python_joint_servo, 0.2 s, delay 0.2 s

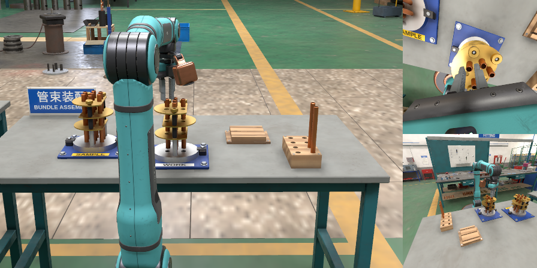R joints 24 -9 104 0 84 145, 525 -210 220, 0 0 -100, 18 -98 0, 21. Base. Camera -1176 277 680, 89 -32 -32, -34 -94 0
arm.servo_j([0.424, -0.149, 1.818, 0.000, 1.468, 2.535])
arm.gripper.move(0.021)
base.move(0.000, 0.000, 0.000)

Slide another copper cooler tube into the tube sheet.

arm.servo_j([0.576, -0.134, 1.713, 0.000, 1.560, 2.383])
arm.gripper.move(0.032)
